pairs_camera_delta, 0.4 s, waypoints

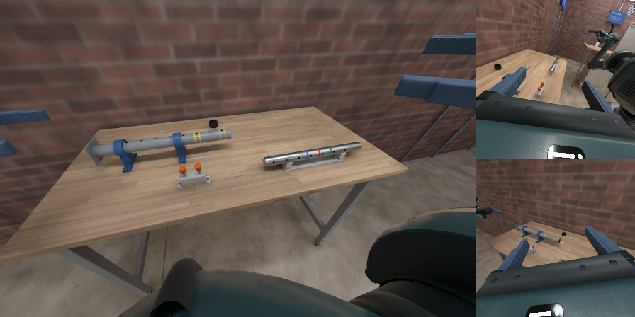R 238 -120 200, -68 -42 60, 69 -64 35, 110. L -368 -49 270, 91 -21 36, 41 58 -70, 110. Base. Camera 432, 0 -76 -65

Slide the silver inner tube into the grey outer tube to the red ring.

base forward=+12 left=-2 turn_left=+0.6
